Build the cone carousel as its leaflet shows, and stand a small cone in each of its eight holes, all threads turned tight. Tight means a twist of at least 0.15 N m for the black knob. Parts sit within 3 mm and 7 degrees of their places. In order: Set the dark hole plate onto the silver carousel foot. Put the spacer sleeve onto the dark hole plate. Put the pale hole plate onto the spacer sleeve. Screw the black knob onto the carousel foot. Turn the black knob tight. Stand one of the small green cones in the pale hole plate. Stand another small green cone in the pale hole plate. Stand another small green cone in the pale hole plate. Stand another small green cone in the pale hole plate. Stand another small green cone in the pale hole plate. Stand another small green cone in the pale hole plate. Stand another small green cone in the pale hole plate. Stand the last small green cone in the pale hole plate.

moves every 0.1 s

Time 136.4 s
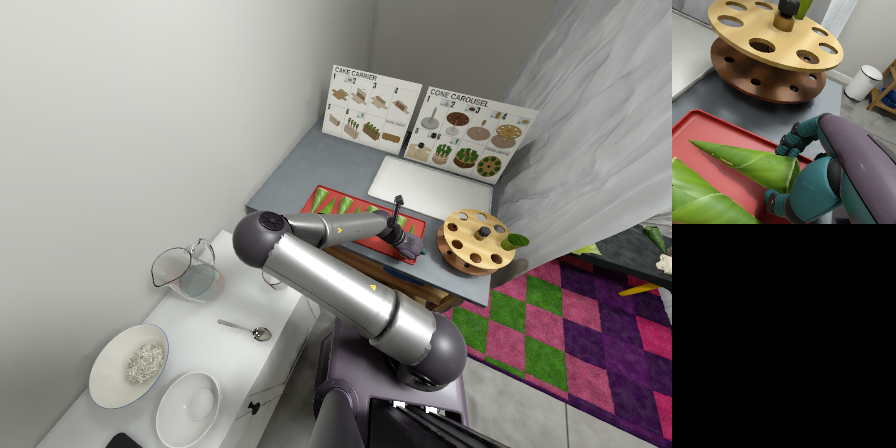C558 R569683337513595528591500458039t515520624i523573625m506575625r490540562l479540556e473586293 E508558

R502491499499500500500r500500497l500500498
R504476500497499500500
R510457501491496501500t500510498r500501497l500501498
R518442503485493502500t500512498i499495500m500494499l500501498
R528434505478490502500
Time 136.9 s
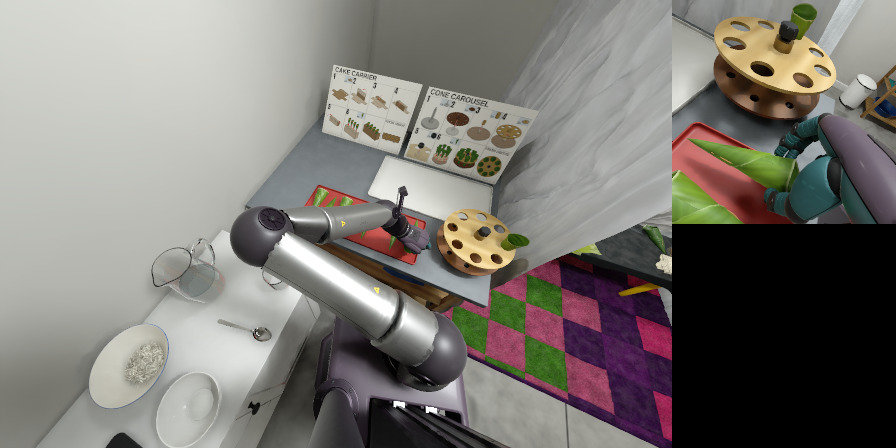C558 R570674337512597522592498460036t515521624i524571625m507574625r490541558l479540553e475579292 E508558

R537432507473488503500m499493498r499501498l500501499
R544434509469487503500
R550437511468486503500
R554441512467484502500t501508499i500496499m500495499r500502499l500501499
R558445513467484502500
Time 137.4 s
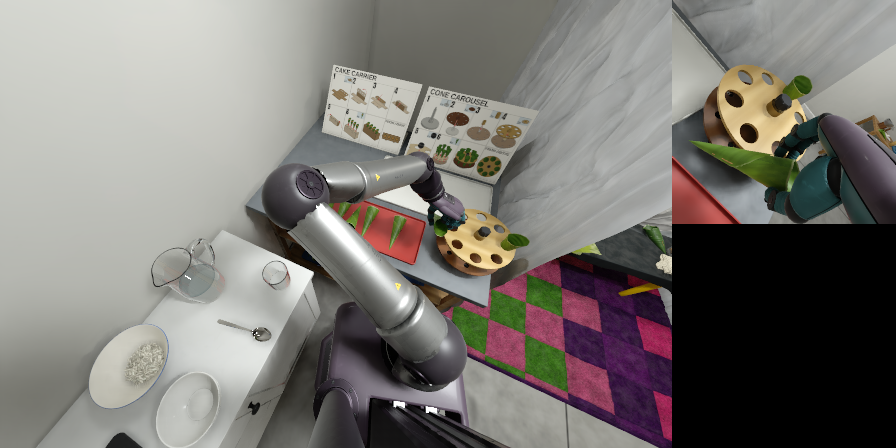C558 R587646340506598481598490482034t515522624i523570626m506572625r490542556l478542551e491566301 E508558

R562449514467483502500t500507499m500496499
R566454514468484502500t500506498i500498499m500497499
R569461513468484502500t500505499r500500501l501499501
R572468511468484501500m500498499r500499501e551512540
R573479508468484501500t500509499i500496500m500496499e549520539
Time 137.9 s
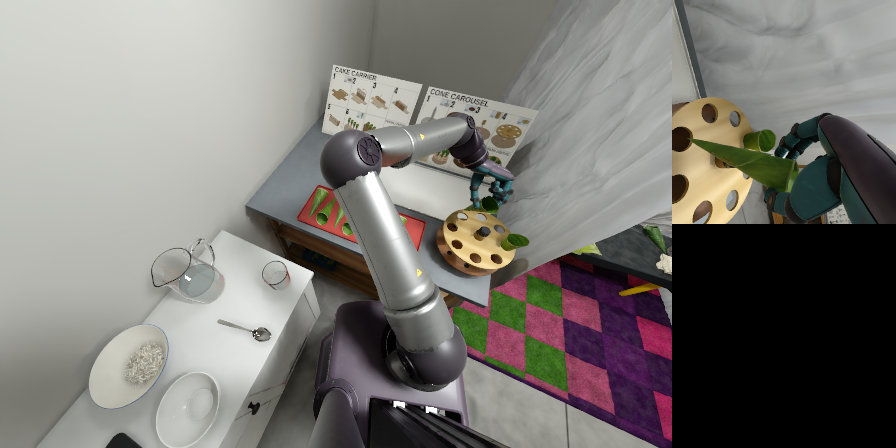C558 R614627344512580441599492510035t515521624i524570625m506573625r490543557l478541551e512565317 E508558

R573490505468484499500t500511498m500495499e546526537
R566503501470485499500t500511498i500495499m500494499r500501499e540530533
R555516499474486498500i499494499
R539520498481489498500t500509499i499495499l500501499
R522516498489493499500m500495499
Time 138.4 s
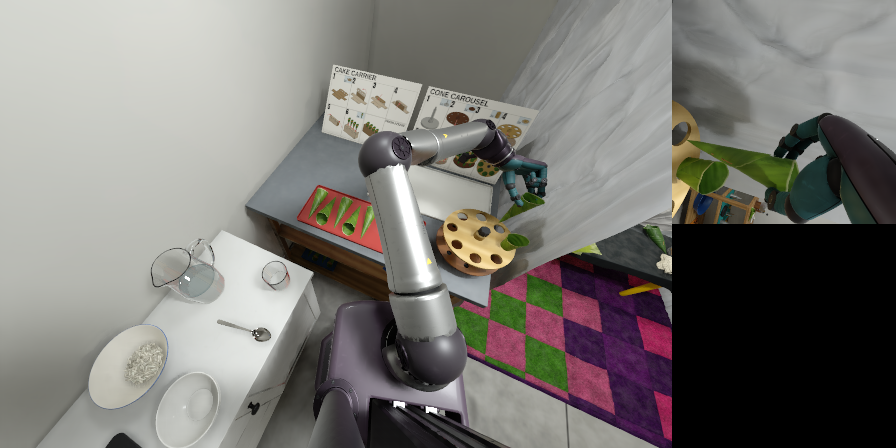C558 R639627345527551418595499531034t515522624i524570625m506572625r490543556l478542551e527576330 E508558

Rt500507499i500497499m500496499
Rt500506499i500498500m500497499r500500501l500499501
Rt500504499i500499500r500499502l501499502
Rt500503499m500498499r500499503l501499503
Rm500498500r500499503l501499503
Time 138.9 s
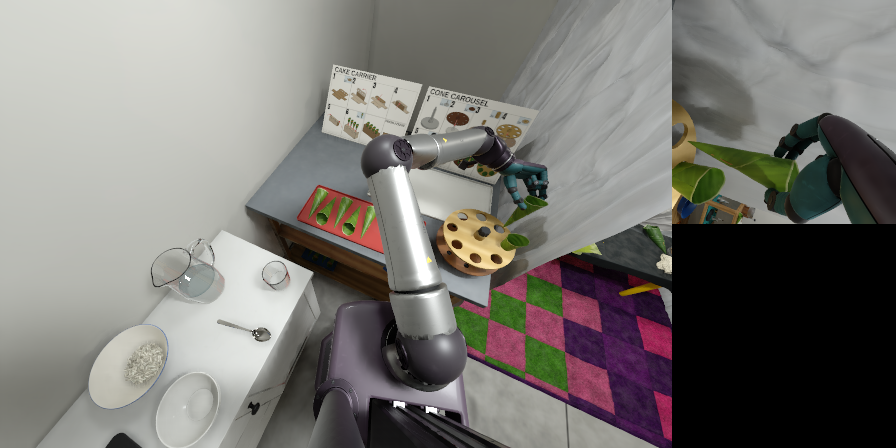C558 R642629344530547417594500534035t515521624i524570626m506572625r490542558l479541553e528578331 E508558

Rr500499503l500499503
R500506499501500500500t501509499i500497499m500496499r500499501l500499501
R500517498502500501500t501510498i500496499m500495498r500500498l500500499
R500528498503500501500l500501498
R501534498503500501500r500501497l501501498
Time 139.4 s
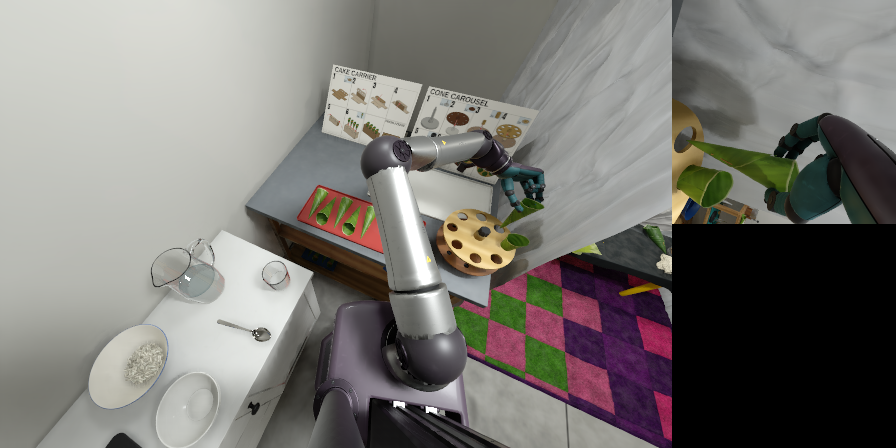C558 R642633344529549418594500534034t515522624i524570625m507573625r490542559l478540554e528579332 E508558

R501536498503500501500t501510498i499495499m499494499l500501498
R501536498t501511498r499501498
R500535499l500501499
R500533499
R500530500t501510498l500500499
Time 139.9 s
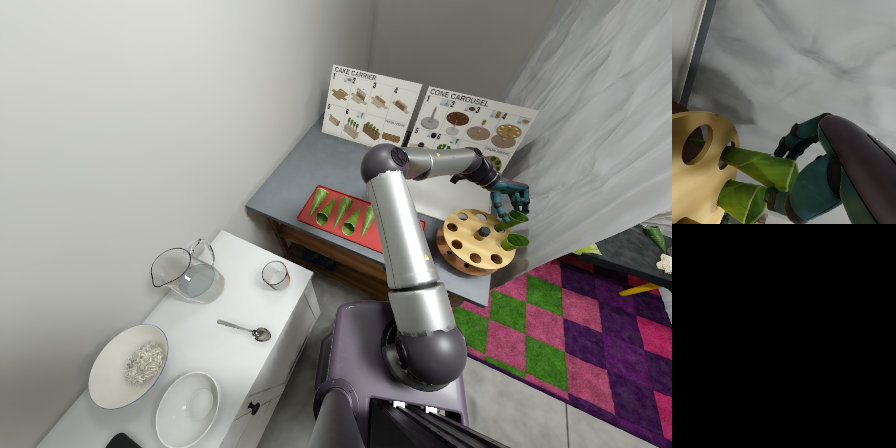C558 R642646344529551419594500534033t515522624i524570625m506572626r490543556l478542552e529586335 E508558

R500527500
R500520500t500505499i500498499m500497499
R500512499t499500500i500501500m500501500l500500501
Rt500498500i500502500m500502500
Rt500496500i500504500m500504500
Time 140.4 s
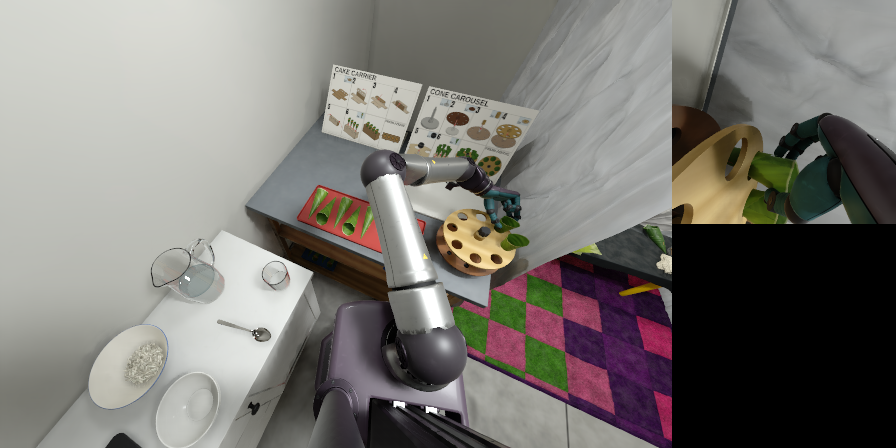C558 R642655344529551419594500534036t515521624i524571625m506573626r490543556l478542551e530591337 E508558

Rt500490500i500511500m500509500r500499502l501500501
Rr500498504l500500503
R501500499t500494500i500506500r500499503l501498505
Rr501497504l500499503
R500498500r500499505l501498504
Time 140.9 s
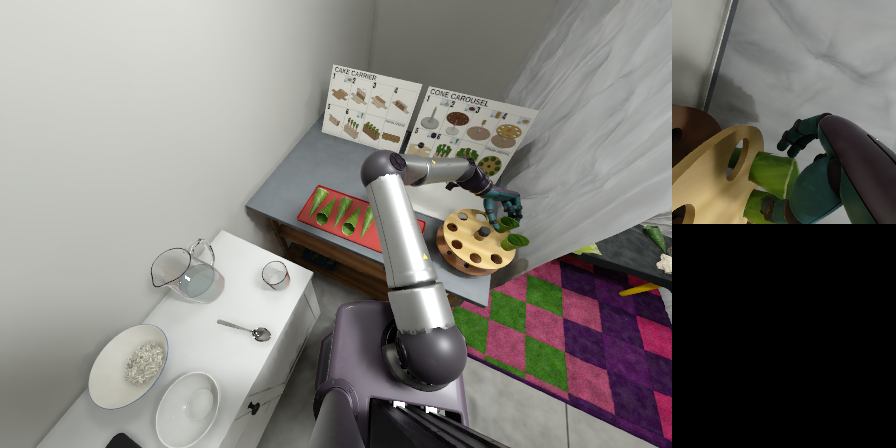C558 R642656344529551419594500534055t515512624i524582625m506582626r490540561l478540556e530591337 E508558

R498487505
R494475511r500501503l501499503
R487467515503502500500t500501500
R478467514508504500500r500500501
R462476510514507500500r500500501
